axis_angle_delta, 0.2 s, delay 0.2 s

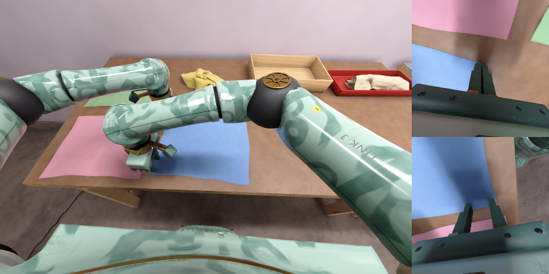R 347 182 27, -1 0 -100, -100 2 1, 32. L 532 175 17, -1 1 -100, 100 -1 -1, 2. Base. Camera 169 4 480, 54 3 -84, 6 -100 0

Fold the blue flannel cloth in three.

right position: -0.1 0.2 -1.6; rotation: 0.32 -0.68 0.66 0.1
left position: 0.0 0.0 0.0; gripper: 0.3
